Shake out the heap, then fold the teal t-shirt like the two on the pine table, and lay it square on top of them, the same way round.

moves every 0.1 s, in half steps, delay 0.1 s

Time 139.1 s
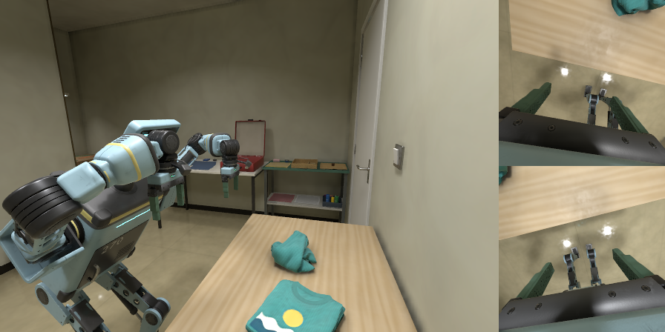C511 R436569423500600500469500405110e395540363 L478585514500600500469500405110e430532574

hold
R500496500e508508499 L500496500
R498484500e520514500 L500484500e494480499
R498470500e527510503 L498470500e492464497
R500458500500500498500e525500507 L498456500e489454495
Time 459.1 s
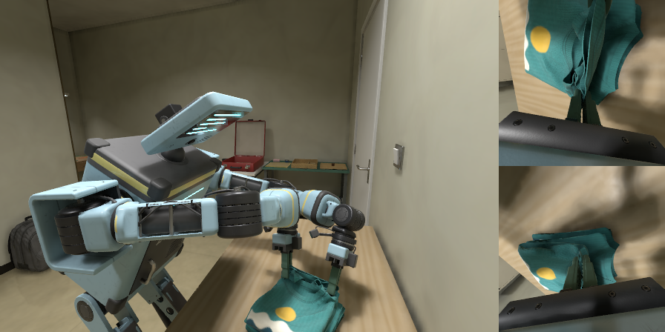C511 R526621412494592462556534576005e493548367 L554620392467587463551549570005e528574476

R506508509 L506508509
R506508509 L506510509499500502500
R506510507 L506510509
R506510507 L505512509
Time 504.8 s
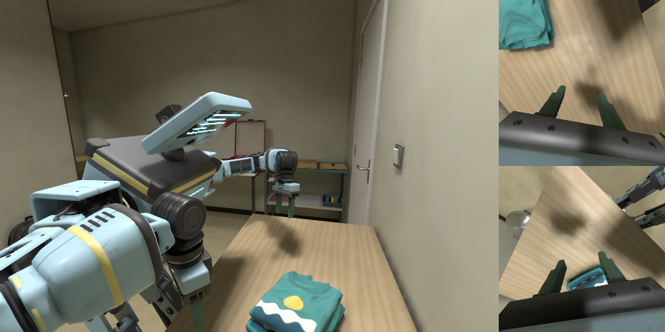C511 R470593348502600507447496585060e418551287 L533593467497599490447507585060e512555544

hold
hold
hold
hold
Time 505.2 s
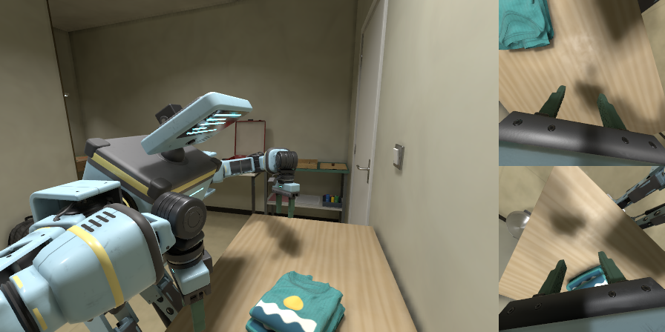C511 R470593348502600507447496585060e419551287 L533593467496599490447507585060e512555544

hold
hold
hold
hold
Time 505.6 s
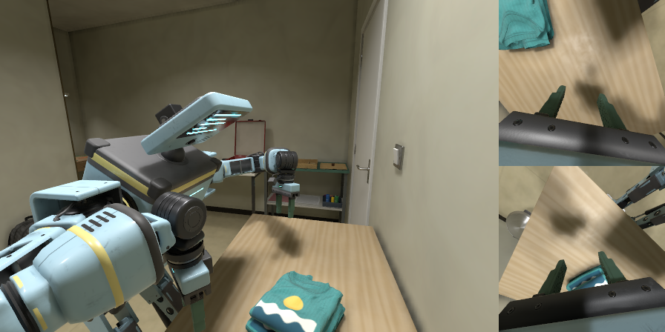C511 R470593348502600507448496585060e419551287 L533593467496599490447507585060e512555544

hold
hold
hold
hold
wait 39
done
